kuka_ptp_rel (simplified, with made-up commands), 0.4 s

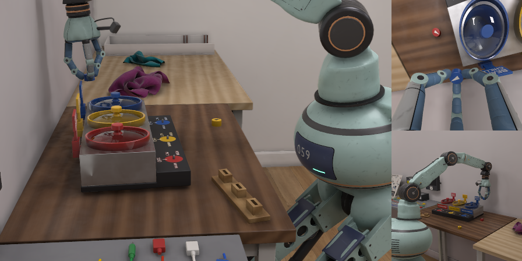R joints 38 44 57 5 75 -65, 475 -380 157, -9 2 -100, 90 44 -7, 22, tips 0 -20 145, 16 9 146, -15 9 146. Torso joints 152. Base. Camera 833 955 456, -43 -85 -32, -89 45 0

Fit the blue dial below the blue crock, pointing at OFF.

PTP_REL {A1 -0.85, A2 -16.50, A3 30.16, A4 0.22, A5 -16.30, A6 -33.73}
GRIP(7.2)
